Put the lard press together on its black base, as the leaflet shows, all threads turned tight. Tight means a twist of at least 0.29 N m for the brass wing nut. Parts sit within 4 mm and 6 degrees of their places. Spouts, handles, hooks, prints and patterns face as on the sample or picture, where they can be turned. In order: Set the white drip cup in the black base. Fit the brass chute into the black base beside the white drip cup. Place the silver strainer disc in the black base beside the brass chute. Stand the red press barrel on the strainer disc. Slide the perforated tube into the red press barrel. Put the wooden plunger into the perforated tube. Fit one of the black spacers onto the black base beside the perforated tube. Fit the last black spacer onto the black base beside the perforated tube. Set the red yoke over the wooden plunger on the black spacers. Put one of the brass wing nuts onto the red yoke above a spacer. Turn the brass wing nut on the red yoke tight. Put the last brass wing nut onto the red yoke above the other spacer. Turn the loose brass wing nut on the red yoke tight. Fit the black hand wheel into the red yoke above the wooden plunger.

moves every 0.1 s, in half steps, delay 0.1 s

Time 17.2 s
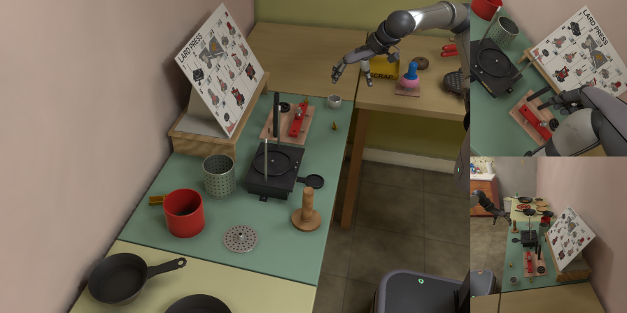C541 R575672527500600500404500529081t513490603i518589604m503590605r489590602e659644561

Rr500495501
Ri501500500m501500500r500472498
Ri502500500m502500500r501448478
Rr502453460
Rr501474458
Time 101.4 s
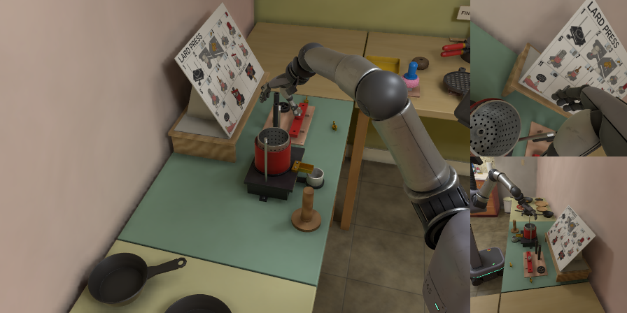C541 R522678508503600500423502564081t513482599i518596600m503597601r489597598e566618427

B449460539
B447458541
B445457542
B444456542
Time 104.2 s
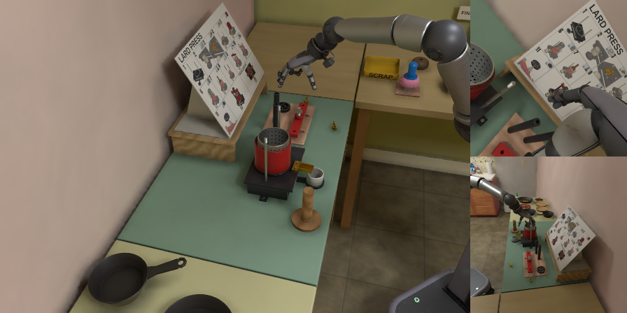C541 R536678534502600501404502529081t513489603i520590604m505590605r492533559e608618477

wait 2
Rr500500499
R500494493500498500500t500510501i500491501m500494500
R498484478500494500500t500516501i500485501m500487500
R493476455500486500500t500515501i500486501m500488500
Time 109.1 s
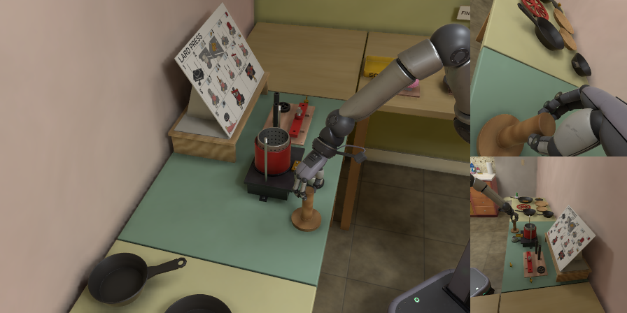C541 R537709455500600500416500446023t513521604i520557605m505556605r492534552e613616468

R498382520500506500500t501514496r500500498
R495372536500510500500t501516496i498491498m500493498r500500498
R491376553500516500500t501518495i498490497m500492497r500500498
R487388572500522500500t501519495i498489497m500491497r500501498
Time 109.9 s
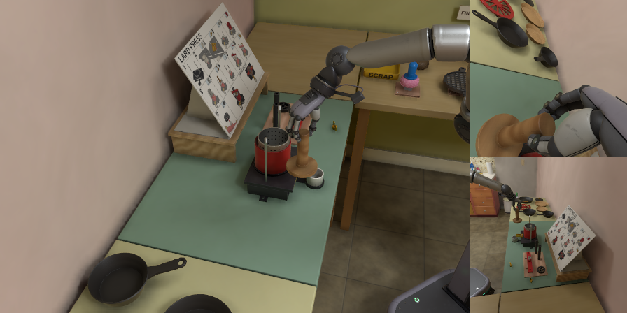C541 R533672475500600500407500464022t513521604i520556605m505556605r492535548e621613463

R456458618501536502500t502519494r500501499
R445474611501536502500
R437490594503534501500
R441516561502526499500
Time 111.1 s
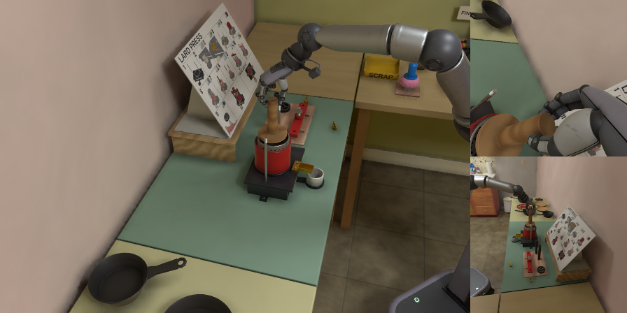C541 R516671502500600500400500495022t513521604i520556605m505556605r491536547e605621471

R508504502499500503500
R508506502
R507514500
R504518500
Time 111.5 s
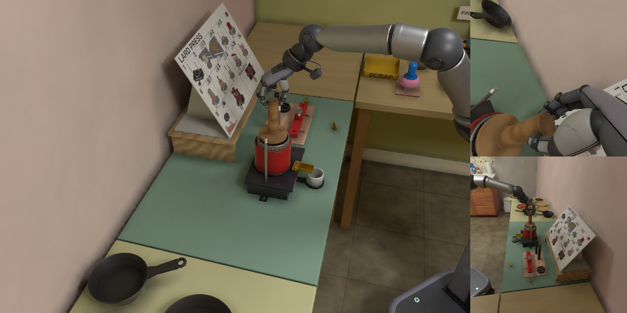C541 R517672503499600500400499495022t513521604i520556605m505556605r491536547e606620472

hold
R502506499
hold
hold
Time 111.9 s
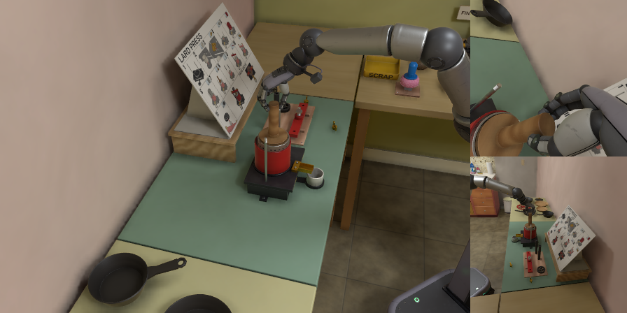C541 R517675503499600500400499495022t513521604i520556605m505556605r491536547e606620472

hold
R502518499e495504496
R502540499e493508500
R502568499e487510506
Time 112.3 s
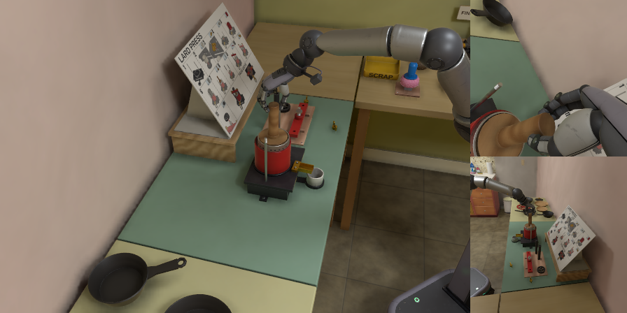C541 R517678503499600500400499495022t513521604i520556605m505556605r491536547e605621472

R502582499e485512514
R502586499e483512518
R502580499e482512521
R502560499e485510517
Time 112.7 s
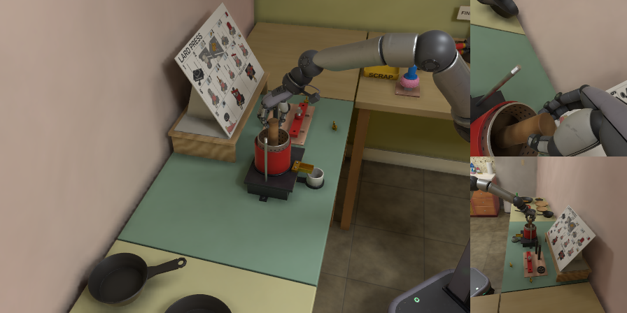C541 R517693503499600500400499495022t513521604i520556605m505556605r491536547e602623474

R502542499e490508514
Re494504509
R502506499
hold
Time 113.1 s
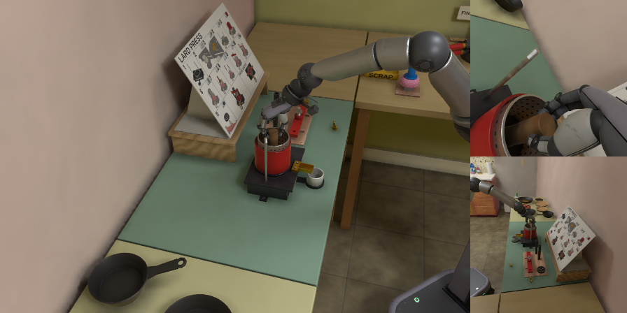C541 R517699503499600500400499495022t513521604i520556605m505556605r491536547e601624476

hold
R502500499t500514496i499492498m500493498
Rt500505499i500497499m500498499
Rt500499500i500501500m500501500
Rt500498500i500502500m500502500
Rt500497500i500503500m500503500
Rt500496500i500504500m500504500
Rt500495500i500505500m500506500r500499504
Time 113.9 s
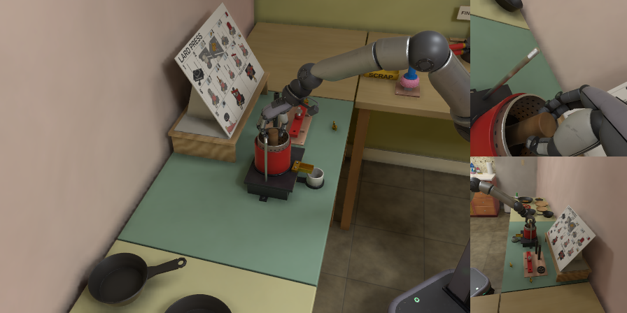C541 R517699503499600500400499495030t513517604i520560605m505559605r491536547e601624476

Rt500497500
Rr500499505
Rr500499504
R502494499r500499504
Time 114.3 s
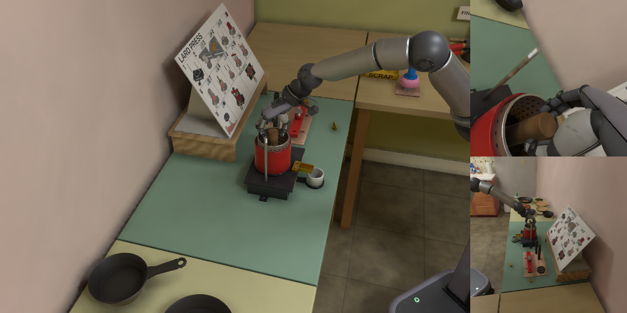C541 R517699503499600500400499495037t513515604i520564605m505564605r492534553e601624476

R502480499
R502462499
R503450498
R503450498
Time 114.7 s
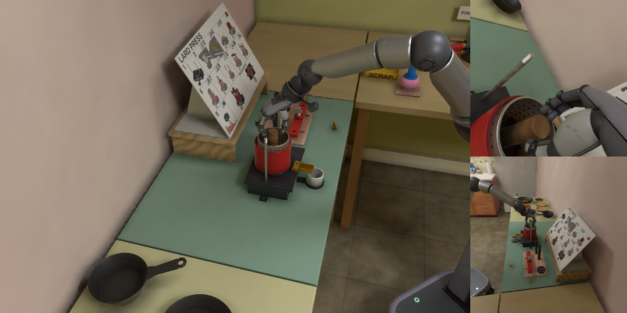C541 R517694503499600500400499495037t513514604i520564605m505564605r492534555e602623475

R503466498
hold
R502494499
hold
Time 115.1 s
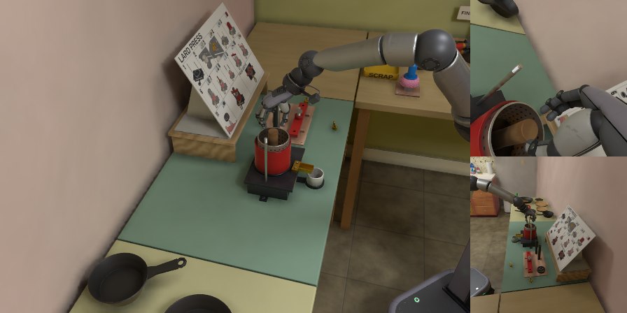C541 R517690503499600500400499495037t513514604i520564605m505564605r492534555e603622474

hold
R487498517500502500500t500502500i500499500m500499500
R473498540500504500500t500508499i499495499m500496499r500500499
R460498572500508500500t500502500i500498500m500499500r500500501e457540537
R457498593500510500500t500509499i499495499m500496499r500500499
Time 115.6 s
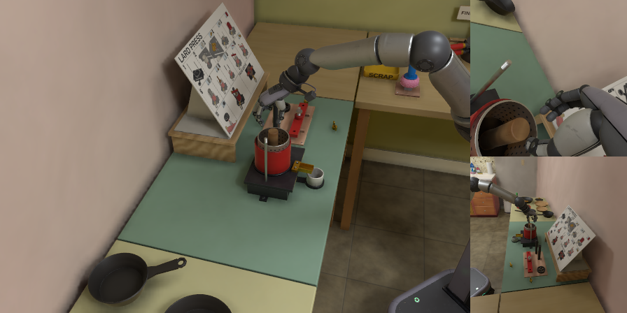C541 R513689509499600500400499497030t513519604i520561605m505562605r492534555e599625478

R469498607500512500500t500500501i500499500m500498500r500500501
R486496616500512500500t500505500i500497500m500497500r500500499
R511498618500512500500t500497501i500501501m500500501r500500501
R533500616500510500500t500497500
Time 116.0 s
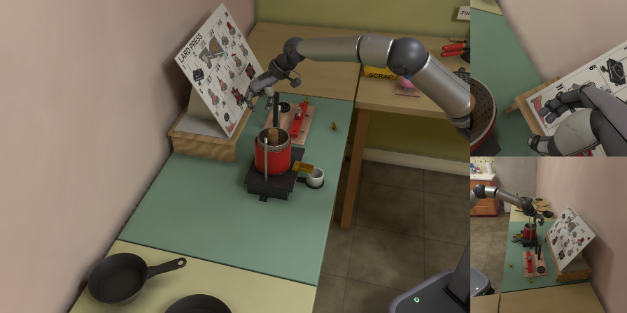C541 R509689529500600500400500504025t513522604i520559605m505559605r492534555e593633489

R555510605502510499500i500501500
R566518593502510499500e521492544
R559532567502510499500e516492530
R544538543e512498523
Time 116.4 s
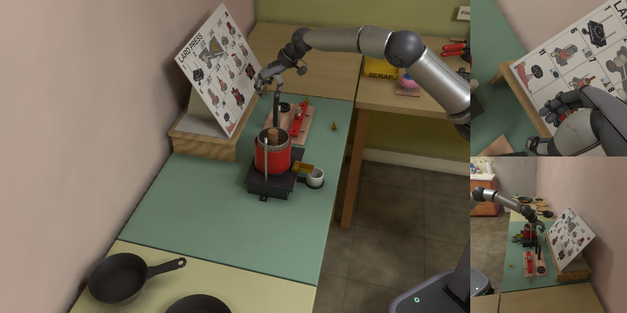C541 R519693546500600500401500510029t513518604i520560605m505560605r492534556e596632498

R524530520e506500513
hold
hold
hold
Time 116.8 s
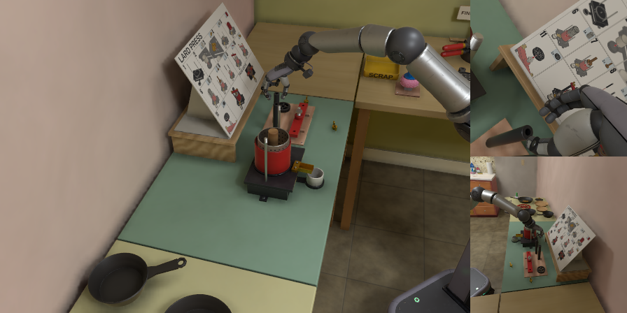C541 R522697549500600500401500512029t513518604i520560605m505560605r492534556e597632500

R502522499
R503546501499500503500
R504564500
R504560500
R503538498
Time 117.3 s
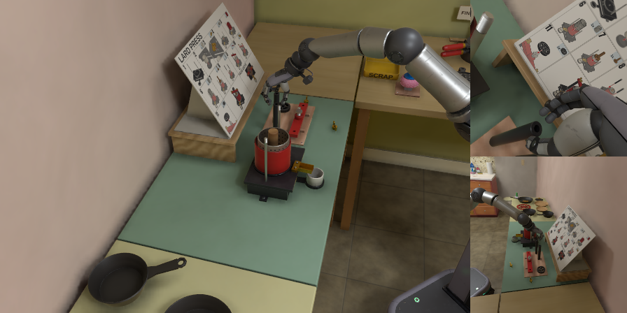C541 R522705549499600500401499512029t513518604i520560605m505560605r492534556e597634503

R502518499
hold
hold
hold
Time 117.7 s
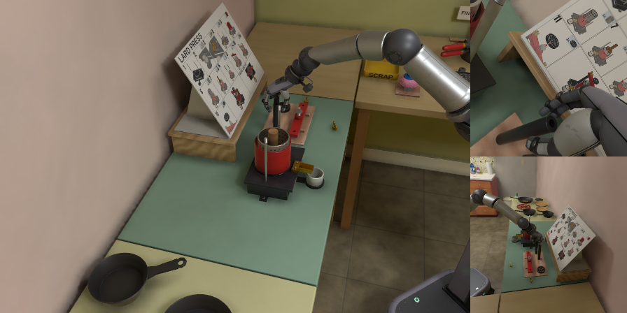C541 R522709549499600500401499512029t513518604i520560605m505560605r492534556e596635504

Rt500505500i500495500m500495500
hold
Rt500505500i500495500m500495500
Rt500504500i500495500m500495500
Rt500504500i500495500m500495500
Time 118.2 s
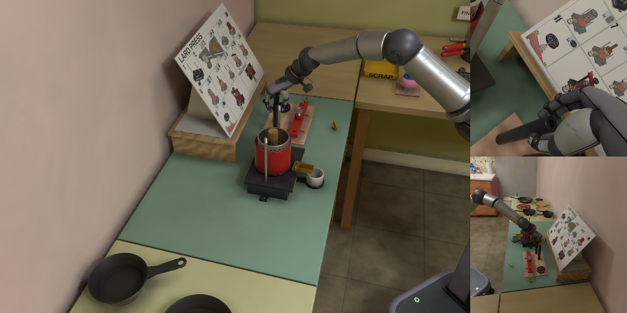C541 R522709549499600500401499512018t513524604i520554605m505554606r492534556e596635504

Rt500504500i500495500m500494500
Rt500499500i500500499m500494500
Rt500504499i500498499m500498499
Rt501511497i499496499m500497498r500500498
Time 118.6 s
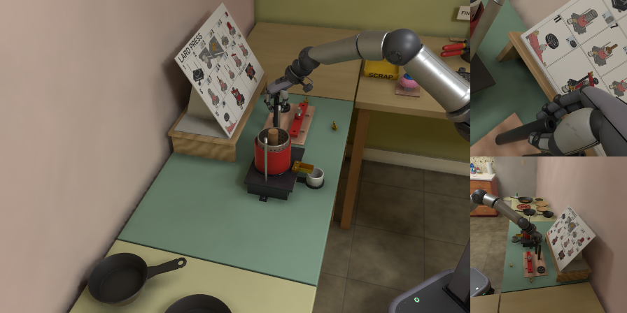C541 R522708549499600500401499512015t513523605i520551605m505550606r492534556e596635504

Rt501513496i499495499
R501484497t500510497m500496498r500500497
R501458497t500510497i499494498m500495497
R494426487m500494497r500500498
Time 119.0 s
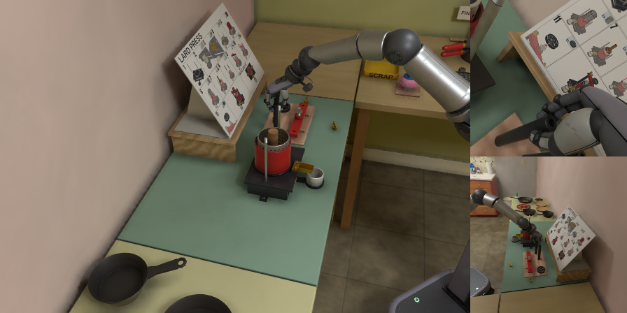C541 R522706549499600500401499512012t513526604i520551605m505551606r492534553e597634503

R486400471r500500498
R474390448t501512497i499493498r500500498e495480444
R465394430t501513496m499494498r500500498
R460404414t501514496i499492498r500500498
